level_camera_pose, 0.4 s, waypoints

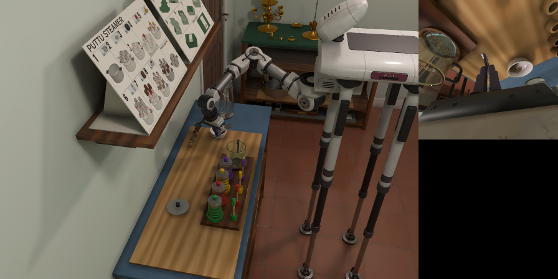R 18 1192 1633, 25 95 19, -75 7 66, 7. Base. Camera 2113, -1 60 80, 100 2 0
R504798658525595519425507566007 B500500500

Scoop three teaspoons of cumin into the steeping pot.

R505791643530595508455506589000
